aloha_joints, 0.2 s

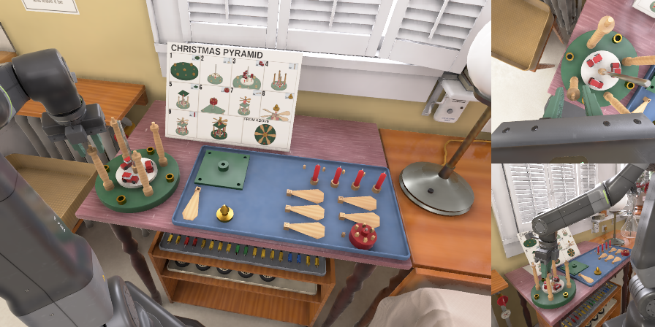R joints -62 9 101 -2 58 10, 303 310 166, 12 17 -98, 80 -60 0, 31. Torso joints 310. Base. Camera 61 -282 643, 60 38 -70, 54 -84 1
[-1.090, 0.155, 1.763, -0.036, 1.010, 0.175, 0.28, 0.310, 0.000, 0.000, 0.000]

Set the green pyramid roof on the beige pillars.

[-1.067, 0.112, 1.724, -0.020, 1.096, 0.144, 0.28, 0.310, 0.000, 0.000, 0.000]
